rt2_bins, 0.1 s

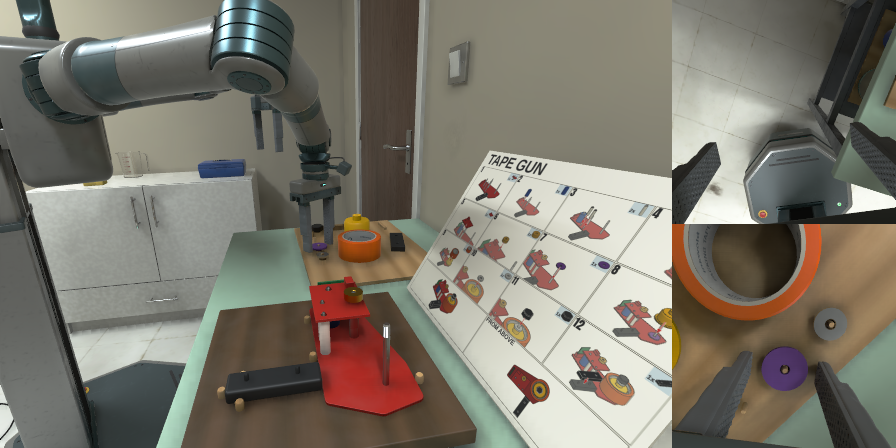R 509 -408 28, 0 0 -100, -99 -17 0, 62. L 590 -12 240, 0 0 -100, 0 -100 0, 128. Base. Camera 57 -1098 334, 57 77 -30, 80 -60 -3

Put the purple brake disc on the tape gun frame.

0 128 127 128 128 128 128 181 128 128 128 128 128 128 0 128 128 128
